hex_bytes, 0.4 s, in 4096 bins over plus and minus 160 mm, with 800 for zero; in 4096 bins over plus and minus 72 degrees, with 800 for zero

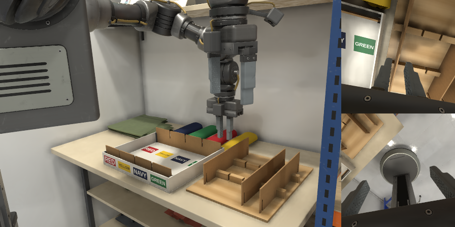R 106 108 542, 0 100 0, 31 0 -95, 110. L 162 325 910, 0 100 0, 74 0 -67, 23. Base. Camera 1259, -1 26 97, 100 6 0

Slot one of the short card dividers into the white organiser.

80080080080080080000081580EA7A8037F7803C99800800800
